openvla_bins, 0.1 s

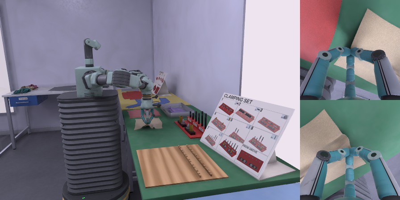R -15 147 1457, 3 100 8, -87 7 -49, 0, tips 0 -8 144, 6 2 143, -9 4 145. L -21 101 1677, 3 95 32, 90 11 -41, 2, tips 0 10 144, 7 -3 143, -8 -4 144. Base. Camera 486, -3 -98 -20

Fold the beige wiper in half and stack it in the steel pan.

128 124 127 127 126 125 0 128 128 128 128 128 128 128 128 128 127 124 127 127 130 126 0 128 128 128 128 128 128 128 128 128 128 128 128
